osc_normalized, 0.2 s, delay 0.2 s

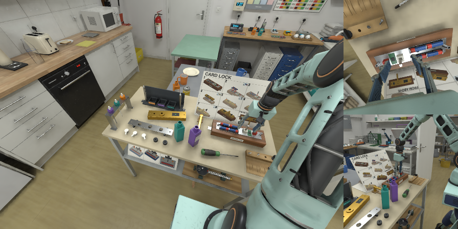R 557 -120 89, 9 0 -100, 0 100 0, 71. Base. Camera -4 159 681, 65 20 -73, 30 -95 0

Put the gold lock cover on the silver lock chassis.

[0.003, 0.052, 0.158, -0.003, 0.006, -0.034, -0.03, 0.000, 0.000, 0.000]
